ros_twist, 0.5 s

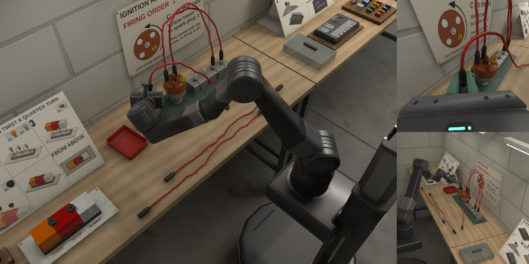R 649 252 161, 66 -66 -35, -71 -71 -1, 16. Base. Camera -219 813 1118, 47 -43 -77, -70 -72 -3

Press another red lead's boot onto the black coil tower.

twist: {linear: {x: 0.000, y: 0.001, z: 0.007}, angular: {x: 0.00, y: 0.00, z: 0.00}}
gripper: {position: 0.000}
cmd_vel: {linear: {x: 0.000, y: 0.000}, angular: {z: 0.000}}
